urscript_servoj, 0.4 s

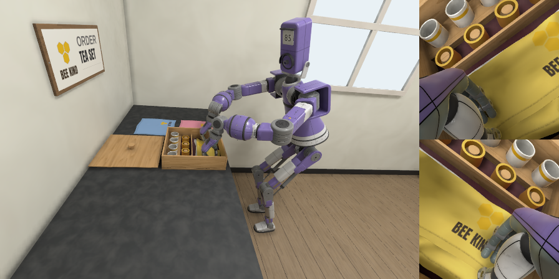R joints 103 5 -88 65 65 -78 63, 548 59 31, -42 0 -91, 91 -1 -42, 14, tips 15 32 124, 21 60 125, 4 61 125, -13 63 122. L joints 96 46 -78 83 68 -75 37, 551 239 31, -42 0 -91, -91 0 42, 15, tips 15 -31 124, 21 -62 125, 4 -62 125, -13 -63 122. Torso joints 408. Base. Camera 715 1122 648, -13 -86 -49, -99 10 10
servoj([1.7928, 0.0881, -1.5425, 1.1423, 1.1387, -1.3691, 1.0975]) # right
rq_move(218) # right
set_thumb([0.015, 0.032, 0.124]) # right
set_index([0.021, 0.060, 0.125]) # right
set_middle([0.004, 0.061, 0.125]) # right
set_ring([-0.013, 0.063, 0.122]) # right
servoj([1.6728, 0.8090, -1.3550, 1.4532, 1.1898, -1.3047, 0.6463]) # left
rq_move(214) # left
set_thumb([0.015, -0.031, 0.124]) # left
set_index([0.021, -0.062, 0.125]) # left
set_middle([0.004, -0.062, 0.125]) # left
set_ring([-0.013, -0.063, 0.122]) # left
set_torso([0.408])
set_base([0.000, 0.000, 0.0000])

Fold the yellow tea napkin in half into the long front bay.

servoj([1.7939, 0.0739, -1.5380, 1.1031, 1.1423, -1.3622, 1.0728]) # right
rq_move(212) # right
set_index([0.021, 0.064, 0.126]) # right
set_middle([0.004, 0.062, 0.125]) # right
servoj([1.6751, 0.7936, -1.3534, 1.4229, 1.1911, -1.3016, 0.6309]) # left
rq_move(211) # left
set_index([0.021, -0.064, 0.126]) # left
set_middle([0.004, -0.063, 0.126]) # left
